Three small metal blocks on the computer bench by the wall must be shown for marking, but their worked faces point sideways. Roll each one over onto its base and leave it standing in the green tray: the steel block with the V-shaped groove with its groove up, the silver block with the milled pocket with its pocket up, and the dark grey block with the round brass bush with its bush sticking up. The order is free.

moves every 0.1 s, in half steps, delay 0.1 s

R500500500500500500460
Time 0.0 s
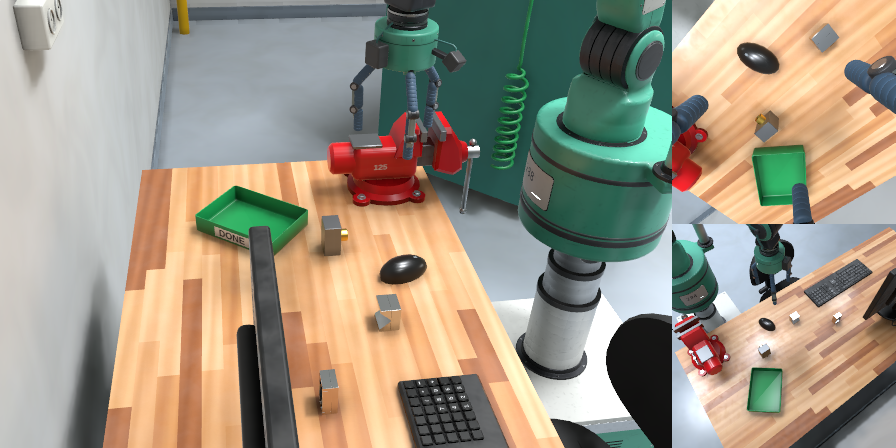C534 R532637525500600500515500401128e623499589

R498508506496502502460
R493522512490506508460
R487542523483514513500
R482560533479520517500
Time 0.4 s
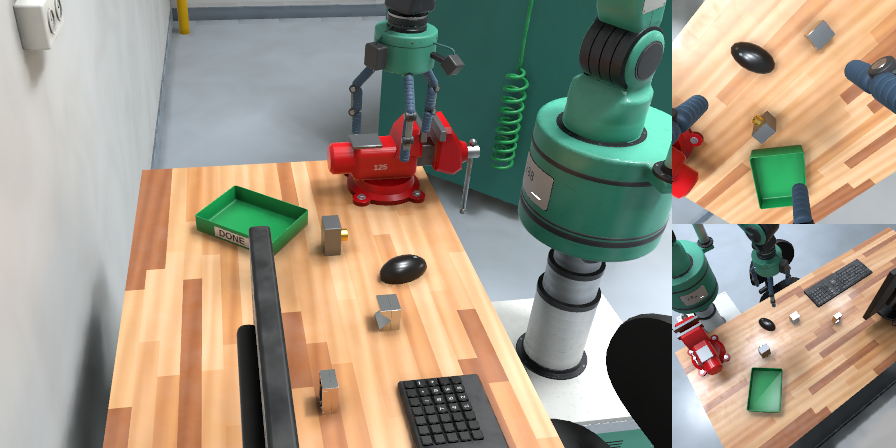C534 R531642527495600494510494401119e624499592

R478570541477522521460
R478572543479522523478
R480572545481524525500
R480574547483524525500
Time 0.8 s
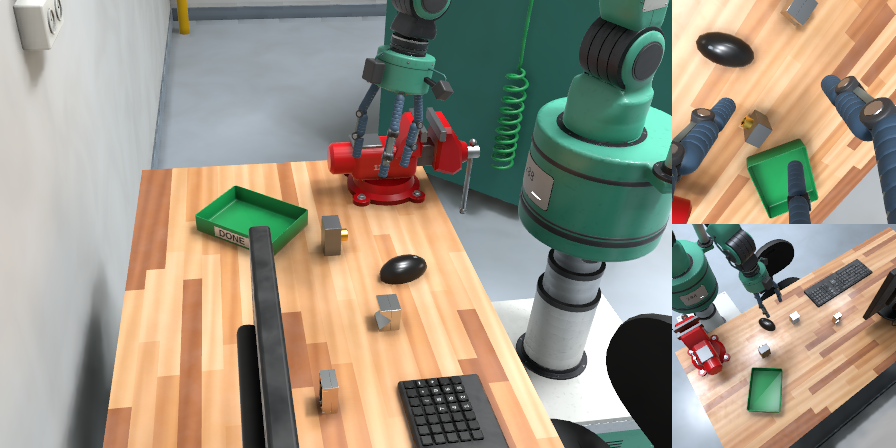C534 R526657536479596480495479402085e624500596

R480574549487524527500
R480576549491524528500
R484564541493520524500
R489546532497514518500
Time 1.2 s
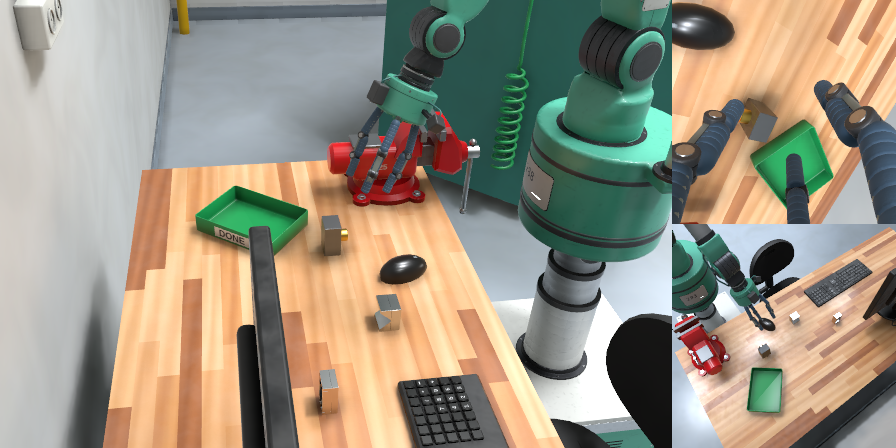C534 R522673545459588478484469406074e620504596

R491534526499510516500
R491532526501510514500
R491530526501510512500e461508480
R489544530501512518500e449524472
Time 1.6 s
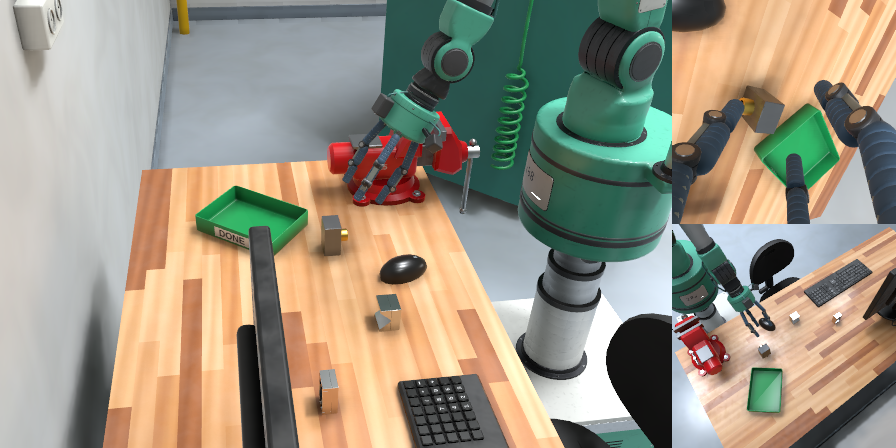C534 R520679551449584481480467408074e613505592

R484564537505514524500e434544461
R486560535505514524500e436550459
R491542526505510518500e450540466
R493522514503504512500
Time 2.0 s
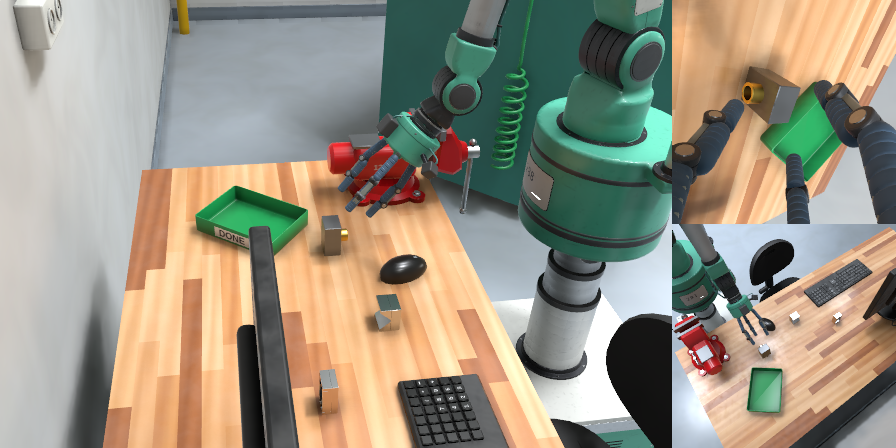C534 R517691557436576488477466409074e600514585

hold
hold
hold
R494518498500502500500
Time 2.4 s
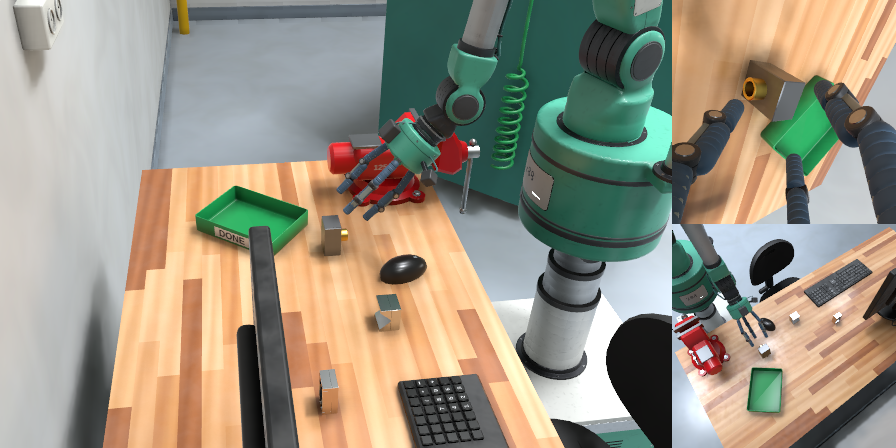C534 R517692558434574489478466408074e599515583

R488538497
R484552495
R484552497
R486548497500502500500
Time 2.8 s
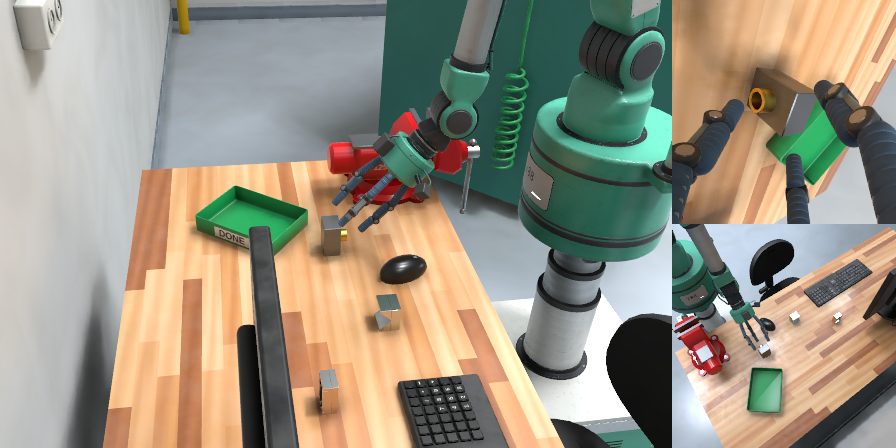C534 R514702557434574489477466409074e589523579

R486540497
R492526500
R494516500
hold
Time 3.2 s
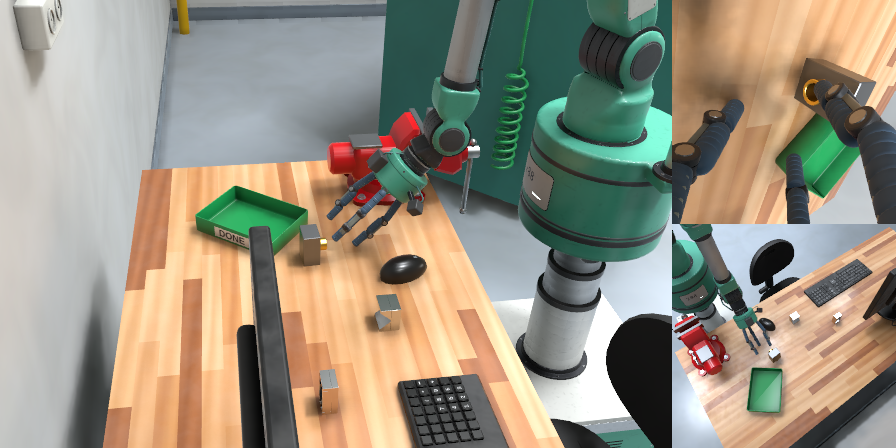C534 R511708557434574490476467409074e584528576

hold
hold
R500480500
R500458500
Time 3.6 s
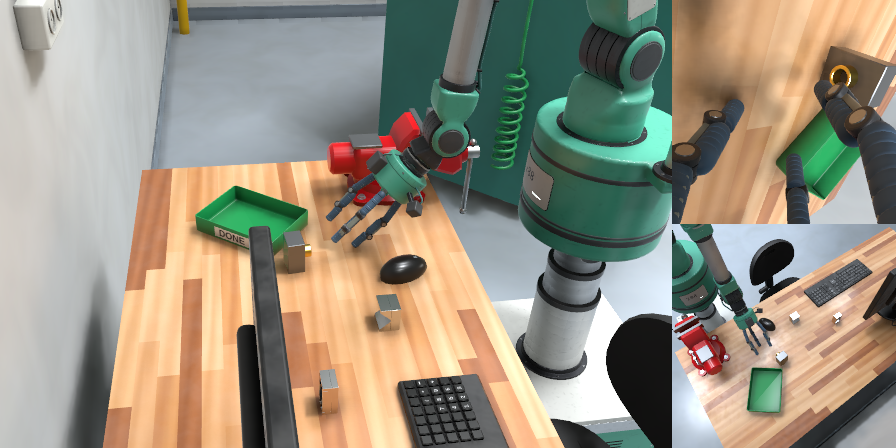C534 R511707557434574490476467409074e585527577

R502444500
R500446498
R490456492
R485470485
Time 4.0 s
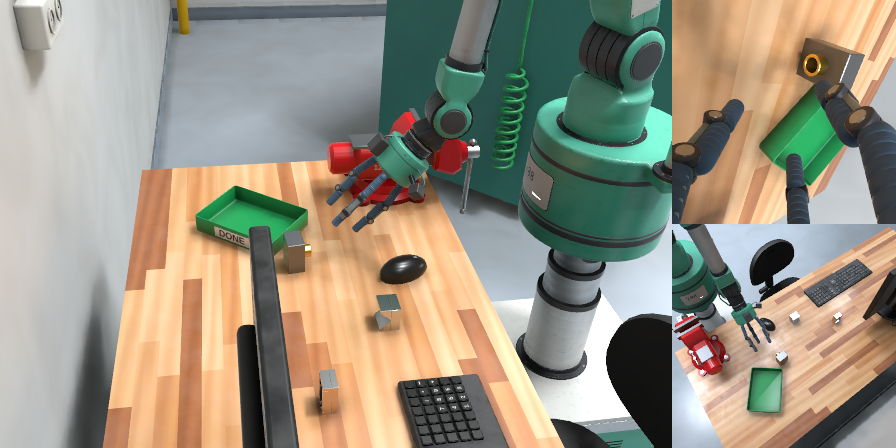C534 R511696556434574490476466409074e593519581

R473486473
R464492464500502500500
R458498458
R458502458500502500500
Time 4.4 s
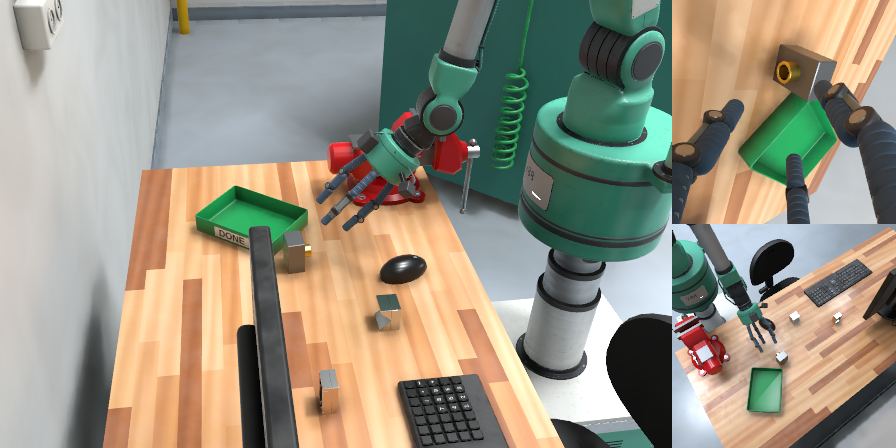C534 R504694549434574491475467409074e592520578

R462504464500502500500
R471508471
R485504483
R496500494
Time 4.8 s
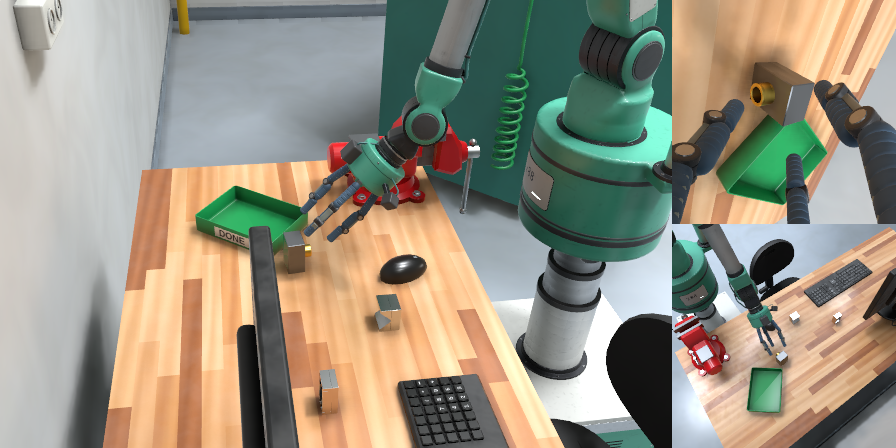C534 R498696543434575492474467409074e589522574

hold
hold
R496504502
R494510502500496500500
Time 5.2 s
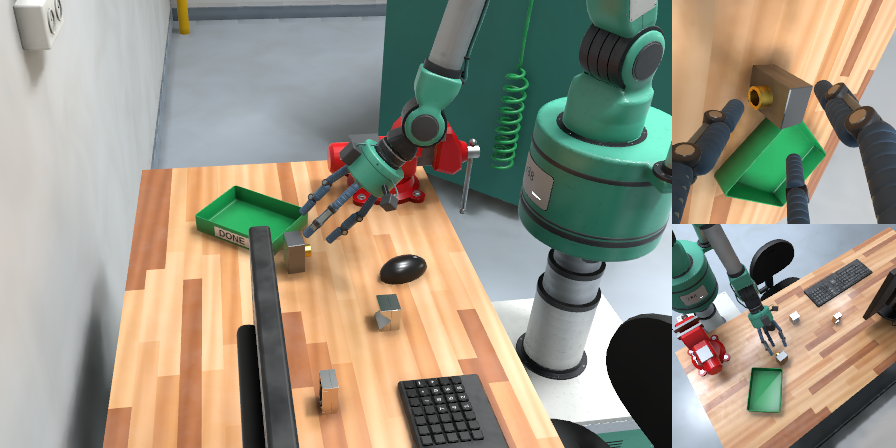C534 R498696543434574491474467409074e588523574

R492516502500488500500
R490518504500482502500
R490526502500484502500
R486534499500490500500
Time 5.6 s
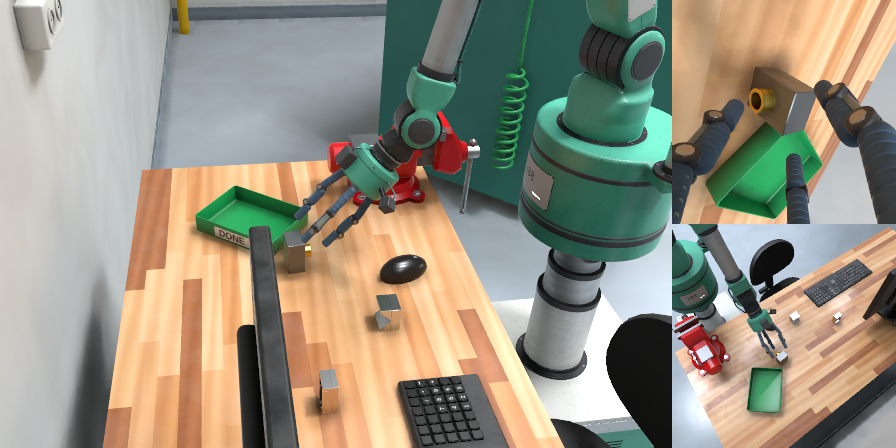C534 R495700543434574485484467407074e584526575

R488538497
R488534497
R492524498
R496516500
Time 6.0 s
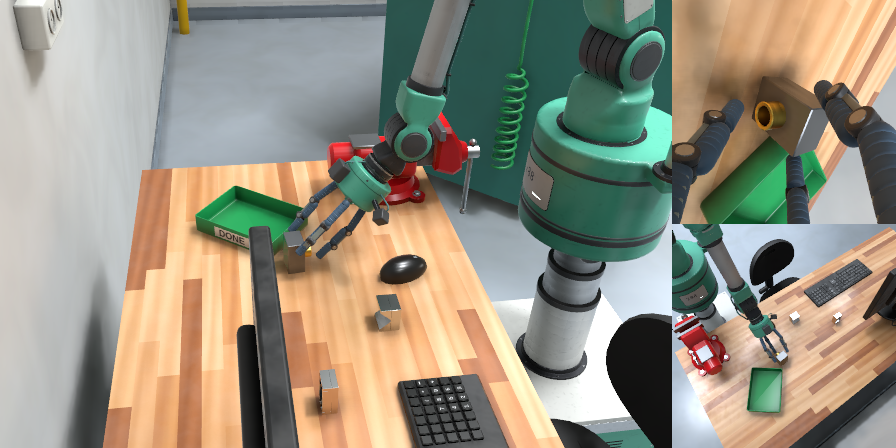C534 R493707542435574484486467407074e578532574

hold
hold
hold
hold
R500500500498500500460
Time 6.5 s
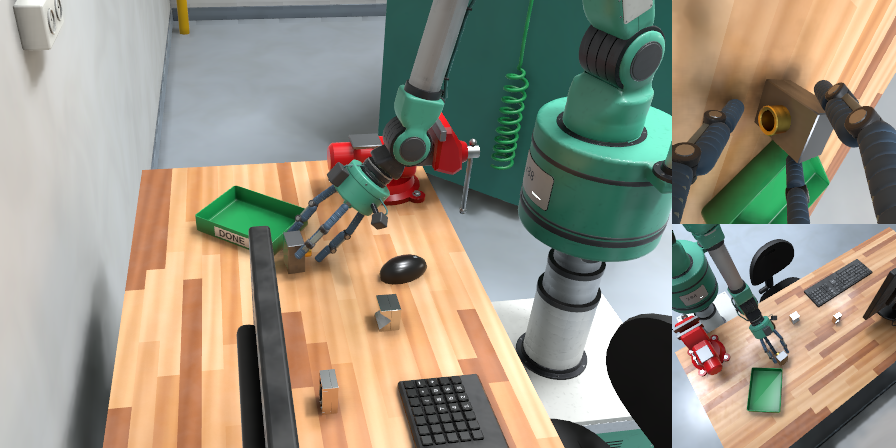C534 R493708542435574484486467407074e578533573

R500500500498500500460
R500500500500500500460
R500498500
R500498500500500500460
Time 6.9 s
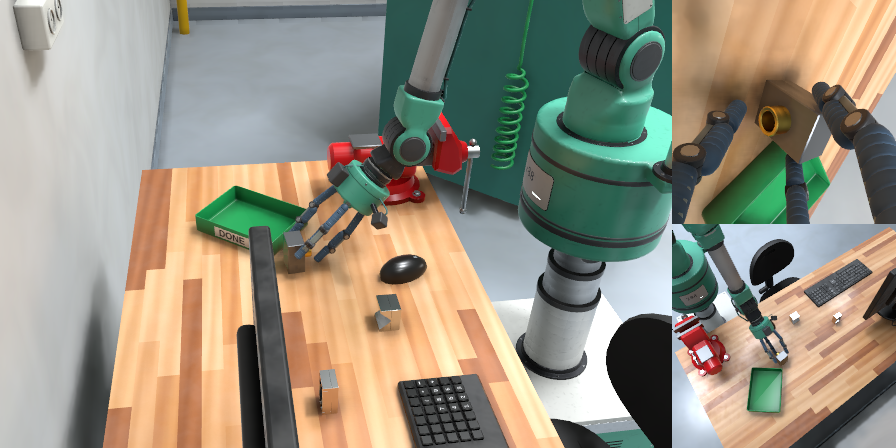C534 R493708542435574483486466407059e578533574

R500498502500500500490
R500498500500500500490
R500498500500500500490
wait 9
R500480500
R500462502502498500500
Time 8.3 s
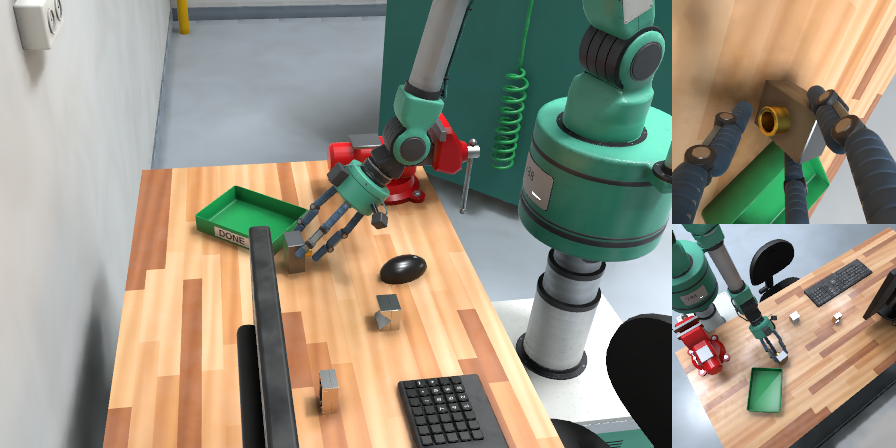C534 R493708542435574483486466407059e578532574

R506440508508484498500
R517432517516468493500
R517438527523458489500
R515454533527456489500
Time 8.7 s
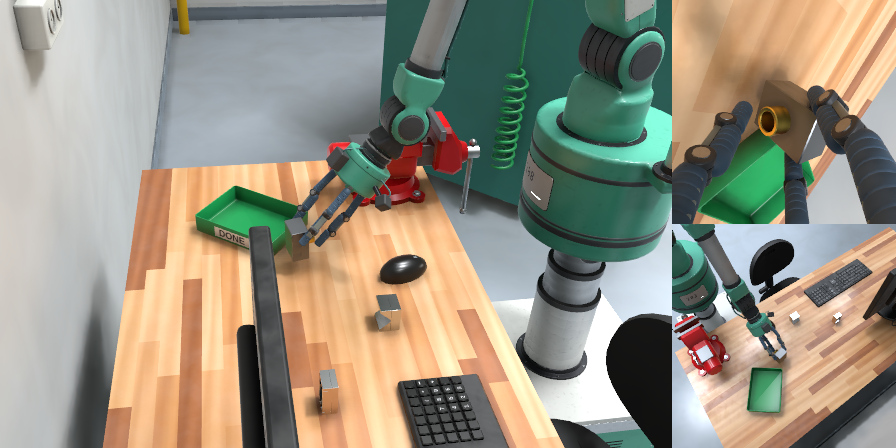C534 R495697545442579480500475403059e587521583

R508470536531454489500
R504474536534454492500
R498476534532458493500
R495482532530460493500
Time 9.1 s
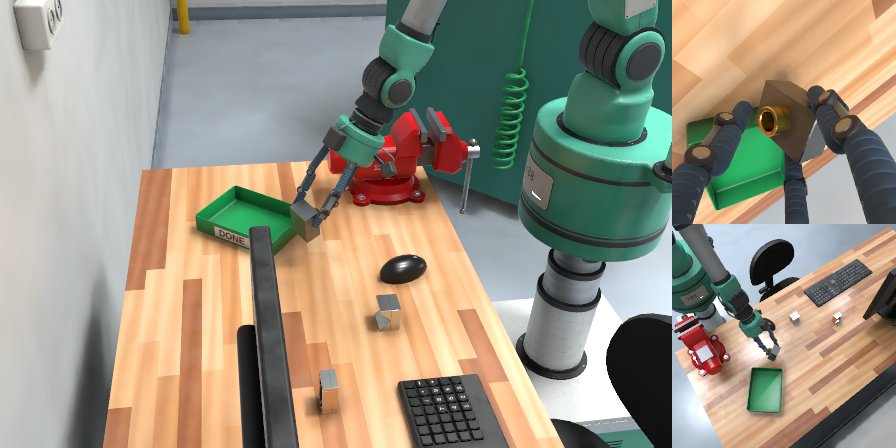C534 R496692552456588483532497405059e590516589

R488482534532460495500
R482484537538460496500
R476484539540458498500
R472486539540458498500
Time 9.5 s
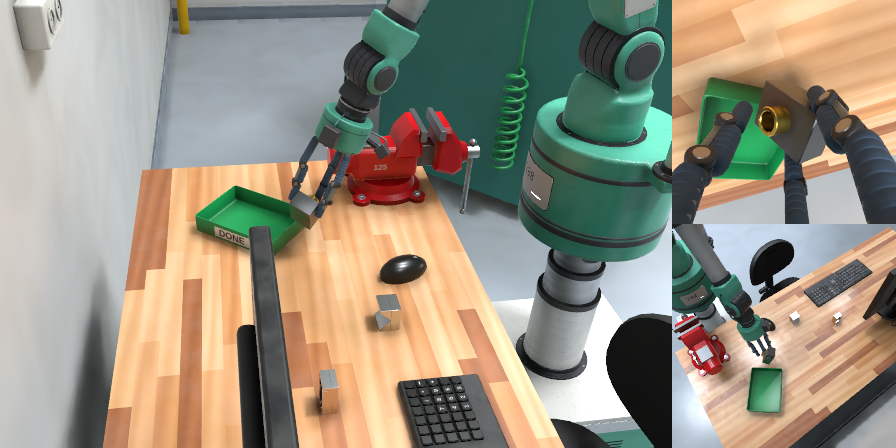C534 R494689559465593495559518421059e590517589

R468488539542458496500
R464490536544460498500
R460492534544460498500
R456494536544462498500
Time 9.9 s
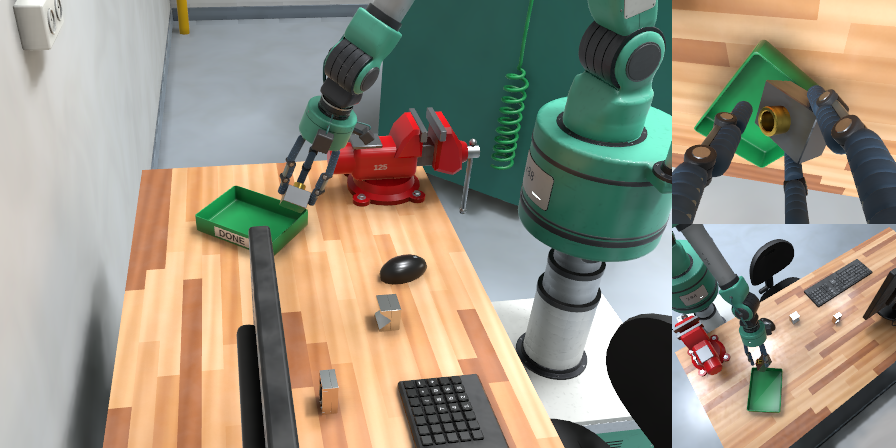C534 R487688568466593514579536451059e586521586

R450494536544462498500
R446498536546464498500
R440500535546464500500
R434502533546464500500
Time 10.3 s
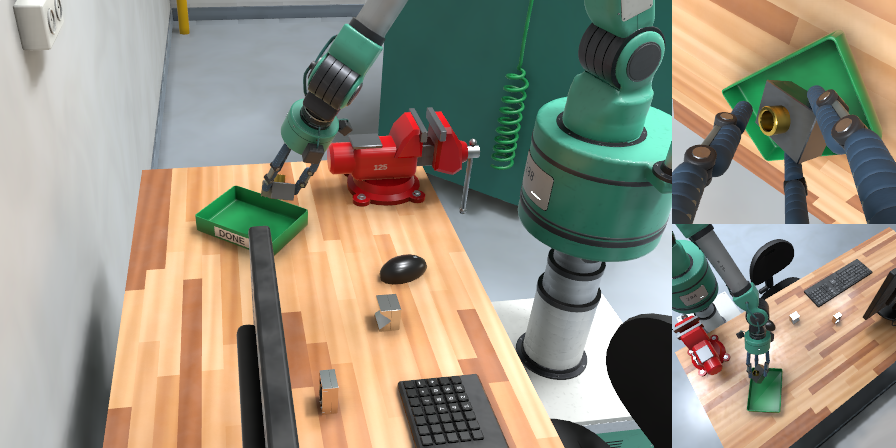C534 R476689576462586535589544489059e578528581

R433508531546466500500
R433516529546468500500
R445522521540474498500
R465520512528480499500
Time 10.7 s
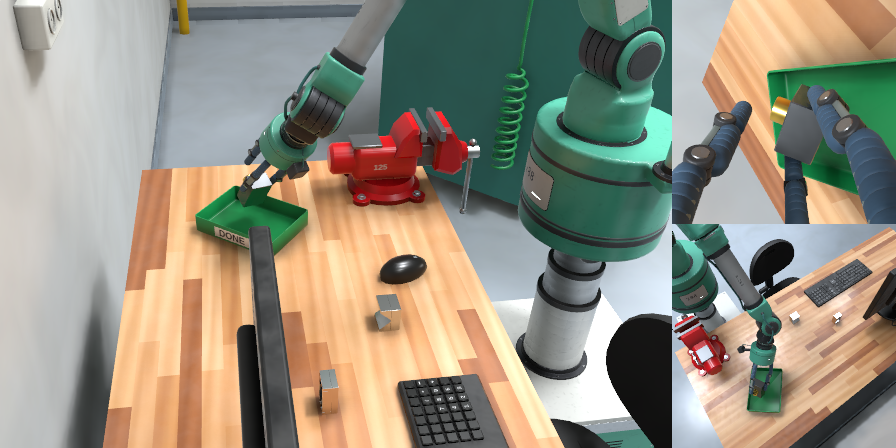C534 R461692583453572551588540525059e568540576

R486512503514488501500
R498504500
R500496498502498500500
Re508510502
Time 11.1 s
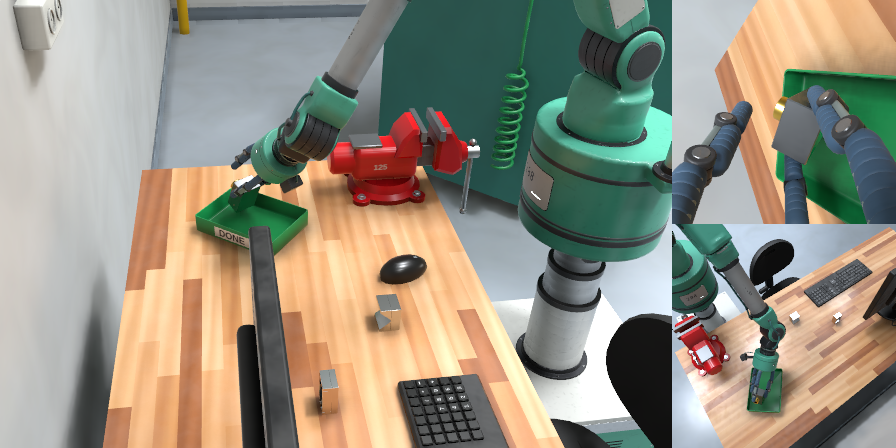C534 R458695584449567554586537534059e566543574

R500494500
hold
hold
R496498504
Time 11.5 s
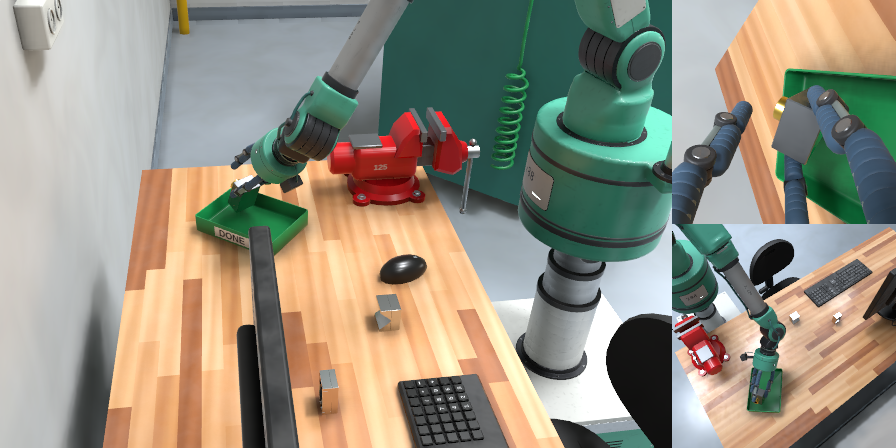C534 R458695584449567554586537535059e566544575

R490502510500502502500
R485508513
R487512511502502500500
R494510508
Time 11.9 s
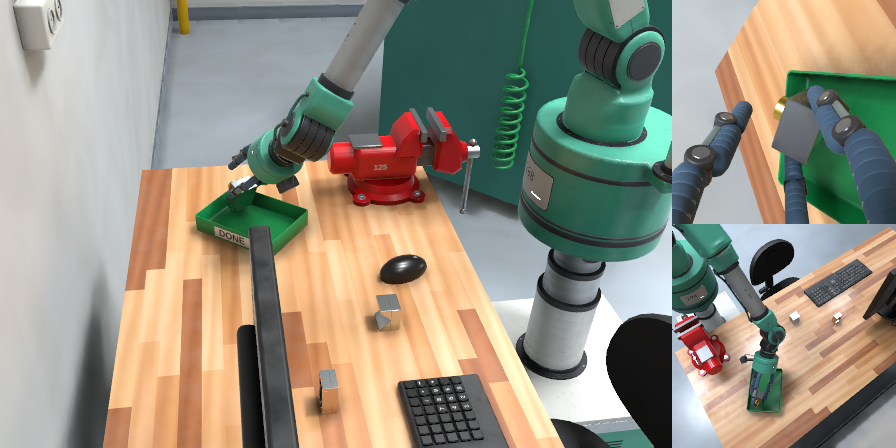C534 R455697586450567554586537534059e563546575

R498508502
R504504496
R509504488
R515502485
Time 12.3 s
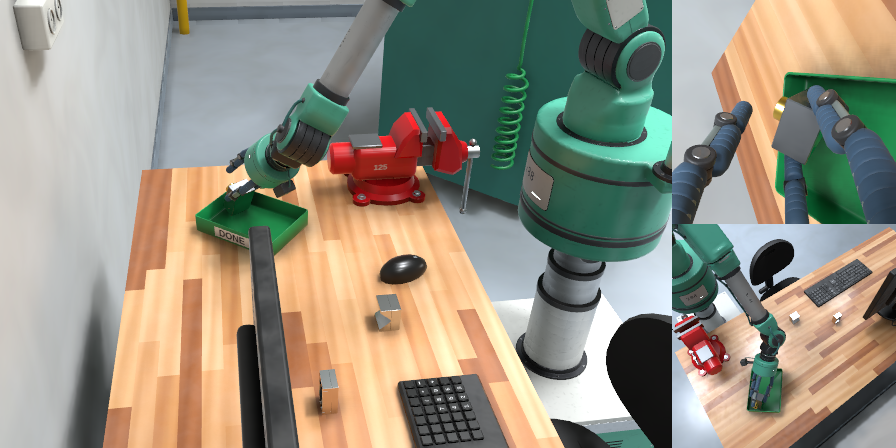C534 R455700586450567555587537534059e563548575

R519502481
R521506481
R521512481
R521518481
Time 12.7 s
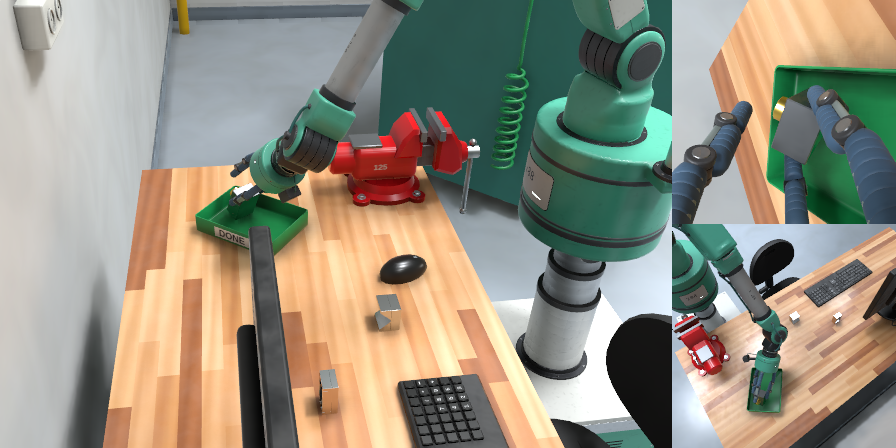C534 R458700582449566556586538534059e564548572

R523524479
R521528481
R515530487
R510526492
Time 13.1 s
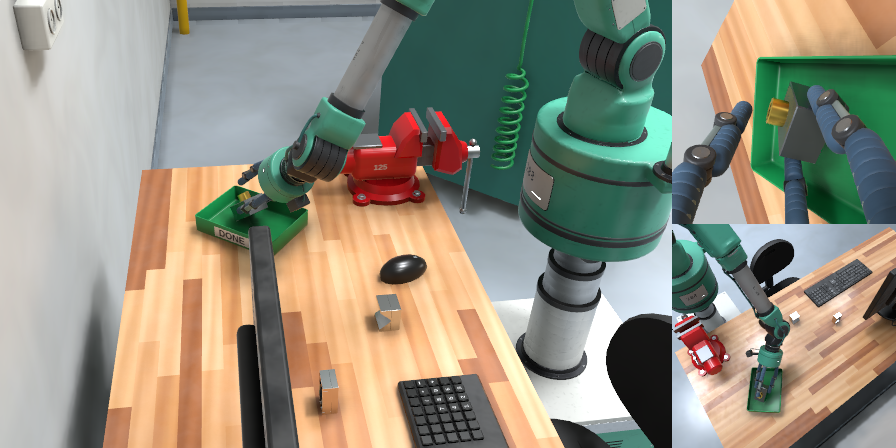C534 R463704578450566555586538534059e565550568

R510516492
R508510492
R504508494
hold
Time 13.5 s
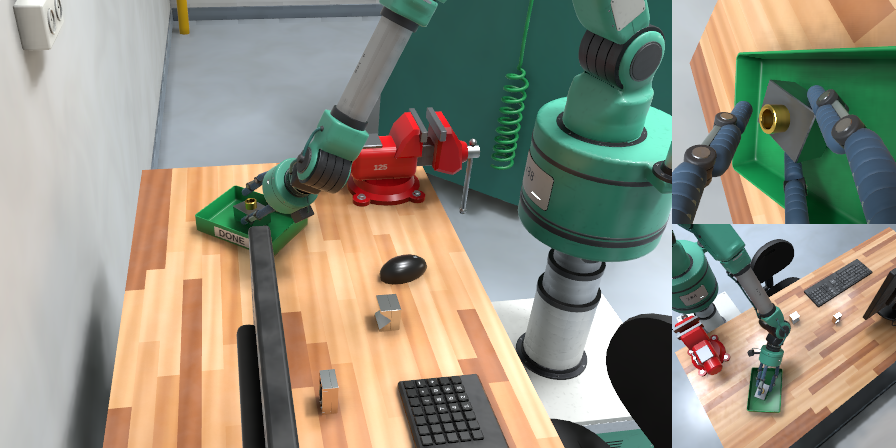C534 R464708576450566555586537534059e564552567

R502498500
hold
hold
R500494500
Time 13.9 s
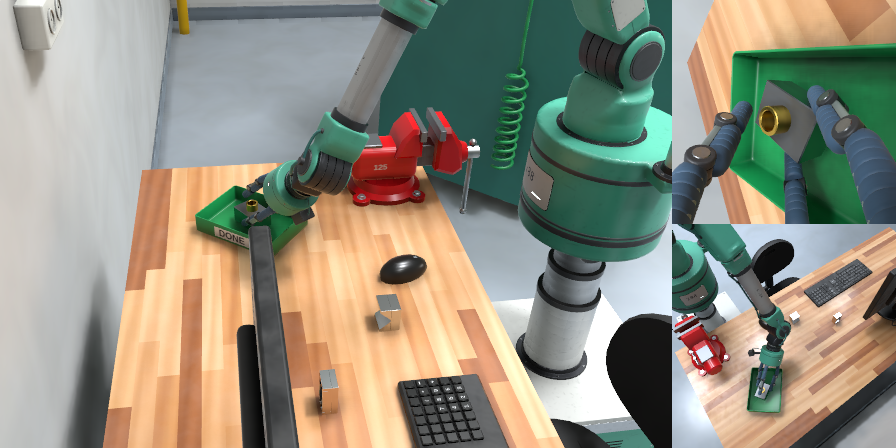C534 R464708576450567555586537534059e564552567

R498492504498500498500
R489490512
R483490521
R477494525502498502500
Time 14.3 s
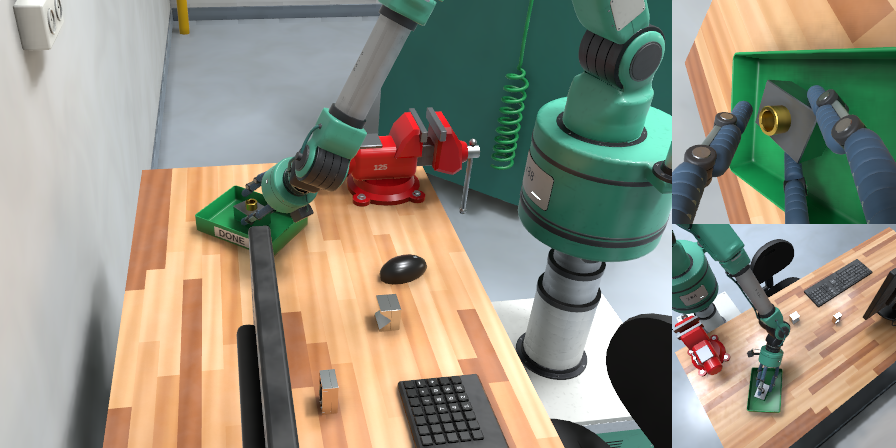C534 R463708578451568554587536533059e563551569

R477494527
R479496523
R483498517
R489502514
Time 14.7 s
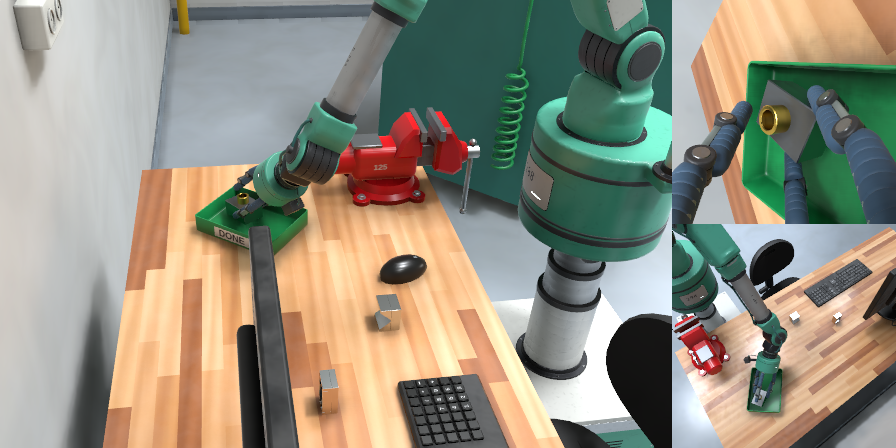C534 R458708583450567554586537534059e561552572

R496504510
hold
R500500500
hold
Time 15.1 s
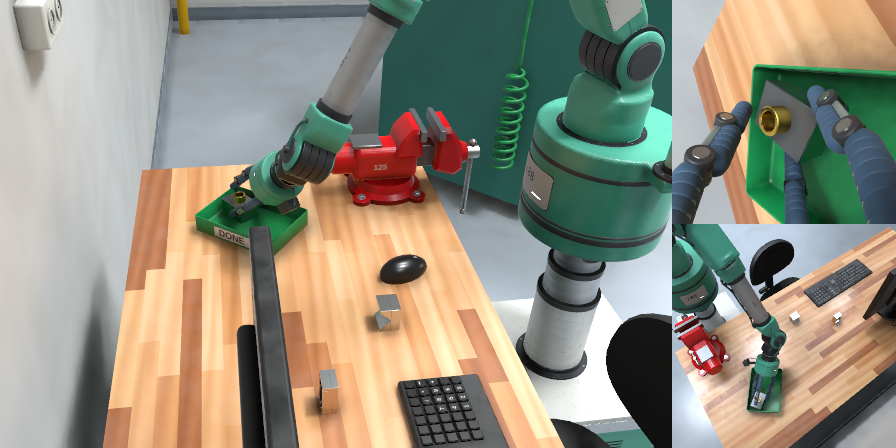C534 R456708585449567554586537534059e560553573

hold
R500502502500500500510
R500502502500500500506
hold
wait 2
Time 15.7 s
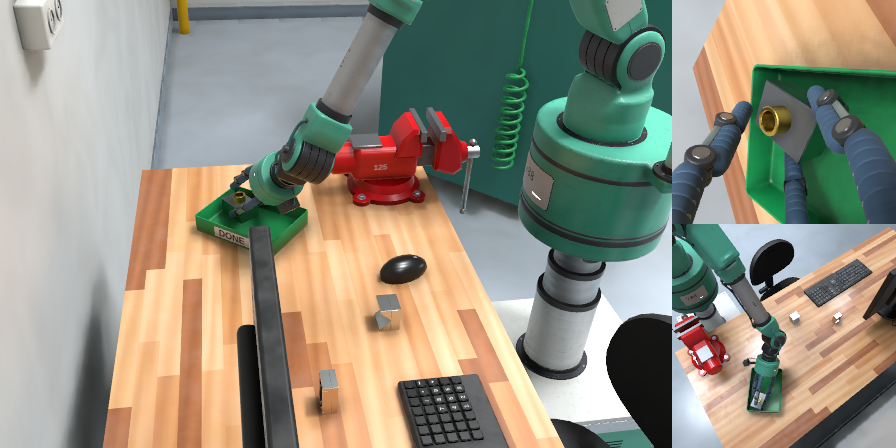C534 R456709585449567554586537534065e560553573

hold
hold
hold
R500484500
R500464498
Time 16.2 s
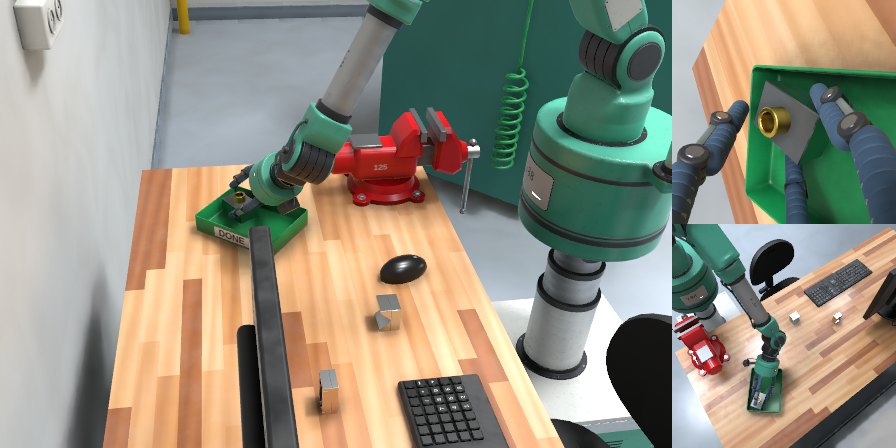C534 R456708585449567554586537534065e560553573

R502444492498500496500
R507436482498498492500
R514446449497490486500
R526470415495484480500
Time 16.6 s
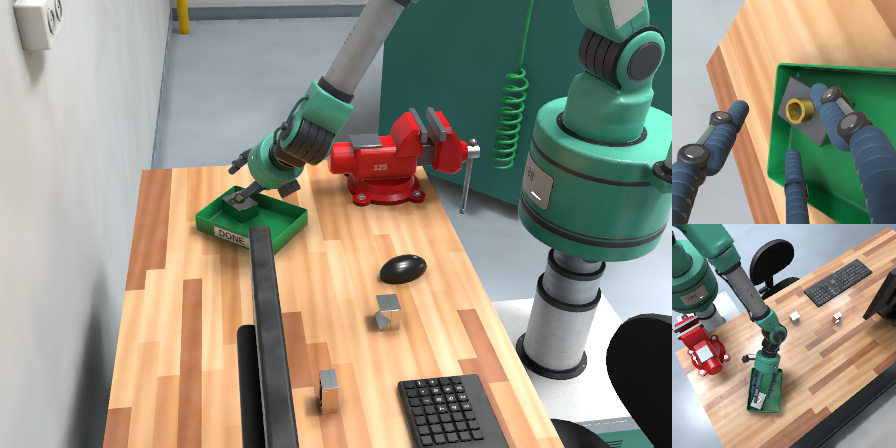C534 R458696580451571552587533537065e566543574

R529484395495480476500
R531490391495480476500
R533494389495480478500
R533494389495478480500
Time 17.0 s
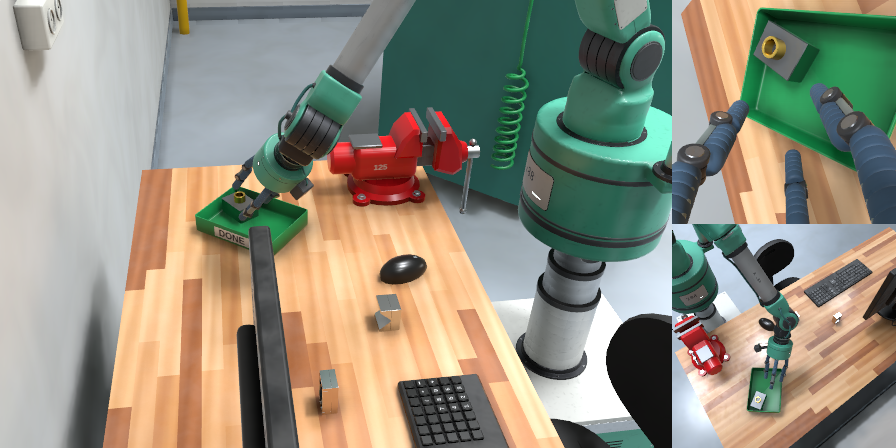C534 R465693557457579543585520549065e571539566

R533494389495478480500
R533496389493478480500
R533498387493478480500
R533496387493480480500
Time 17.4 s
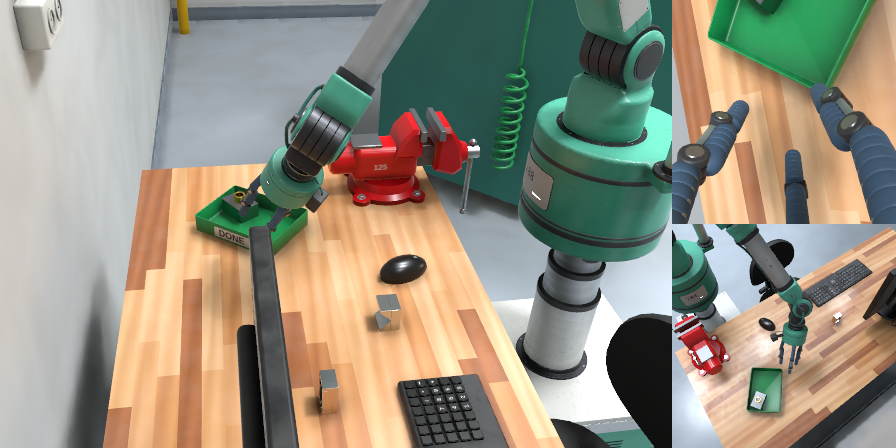C534 R473692534462586534578510562065e575538559

R531496385493480482500
R531498387493480482500
R533496389491480482500
R533496387491478482500
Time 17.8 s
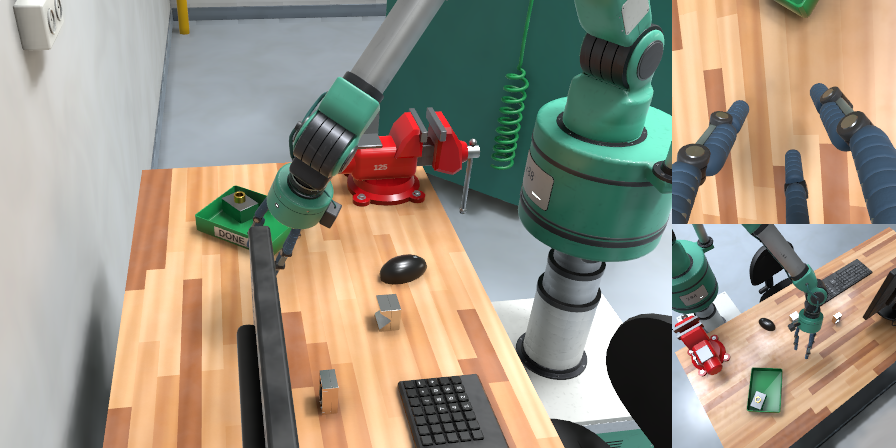C534 R480691509470592525569503572065e578539551

R533498387491478482500
R533496385491480482500
R533496387489480481500
R533498387489480481500
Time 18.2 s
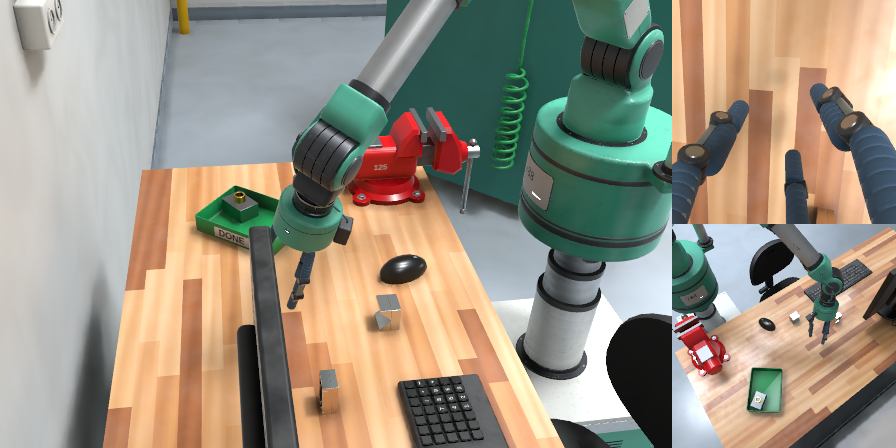C534 R488691486479596516557499582065e579543543

R535498387487480481500
R535500385487480481500
R533498387487480479500
R533502391487480479500
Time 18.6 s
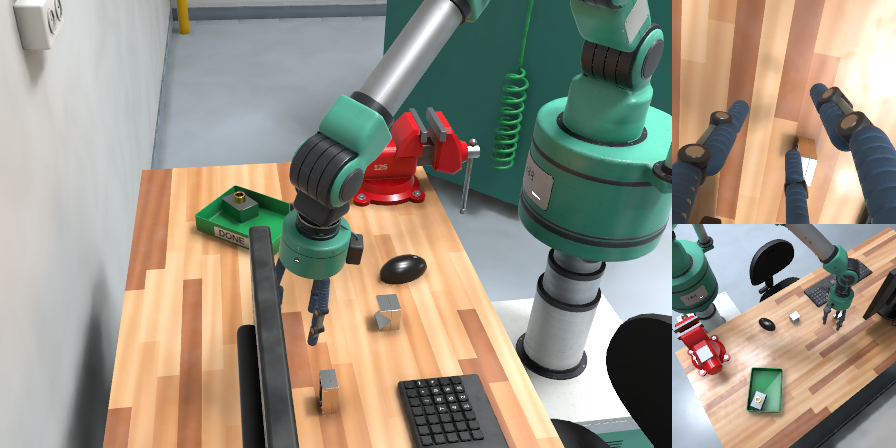C534 R495690462491599506544498590065e578550534

R524506417487486483500
R516508447491490488500
R507508474494494492500
R502504490
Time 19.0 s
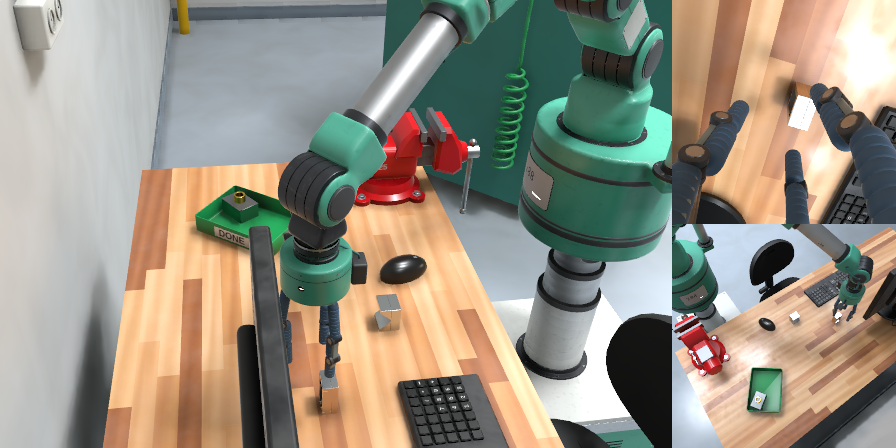C534 R499692449500600501537499593065e577557530

hold
hold
hold
hold
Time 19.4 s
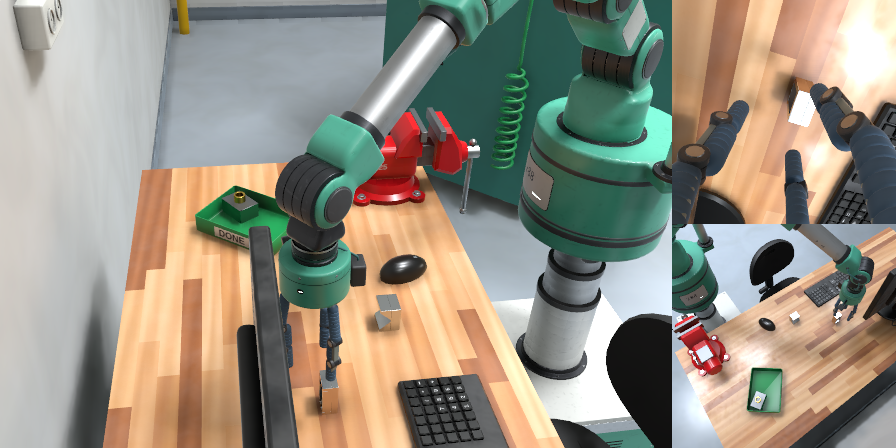C534 R499692449501600500537500593065e576557530

R500514500500500502497
R502530500
R502542500
R502542498498498500500
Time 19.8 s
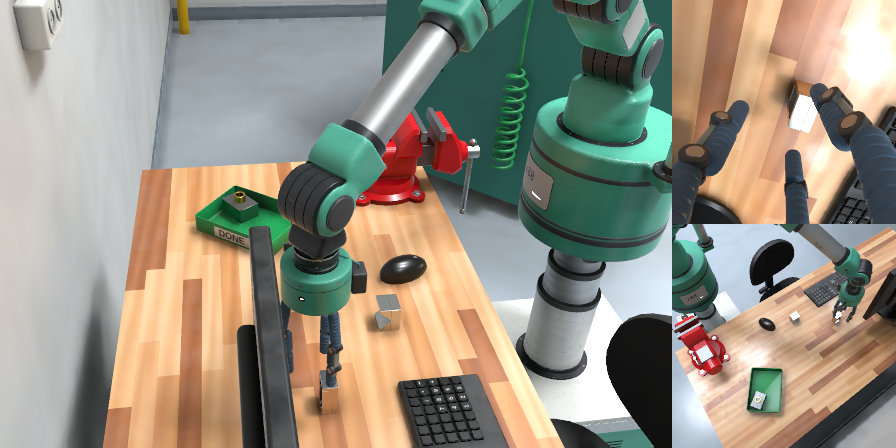C534 R500697449500600500537500593062e576559529

R500540498
R500534500
R500522502
R502512502
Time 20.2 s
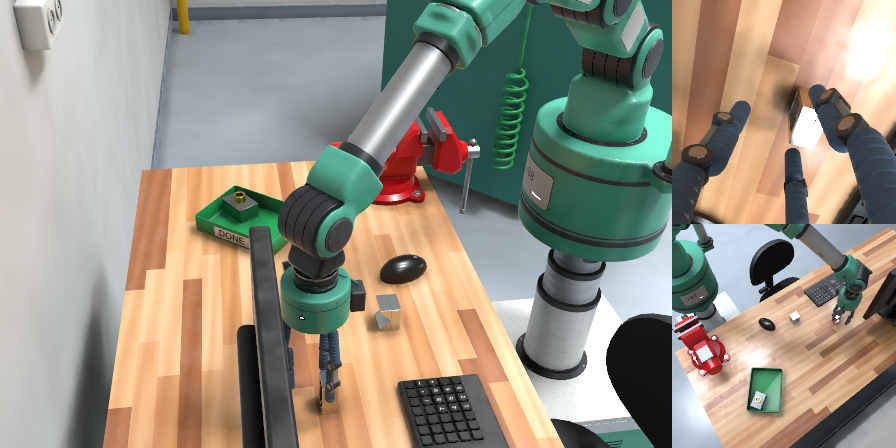C534 R500705449500600499536500593062e574563527

R500504500
hold
hold
hold
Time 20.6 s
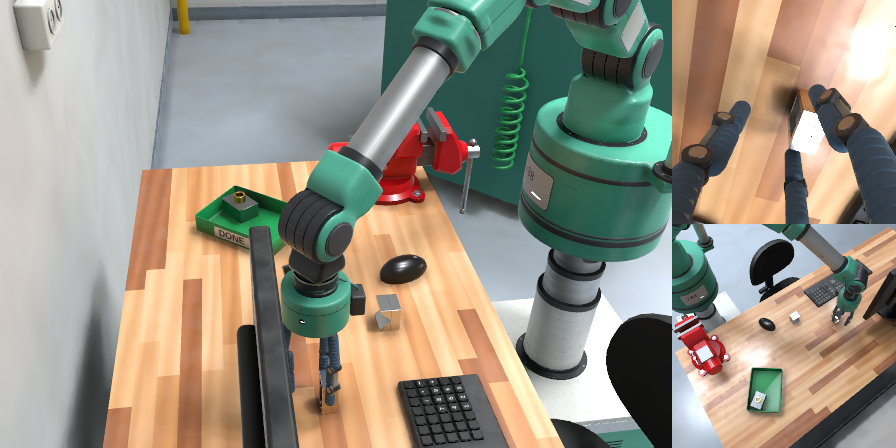C534 R500705448500600499536501593062e574563527

R500498500500500500460
R500500500500500500460
R500498500500500500460
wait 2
R502500500500500500460
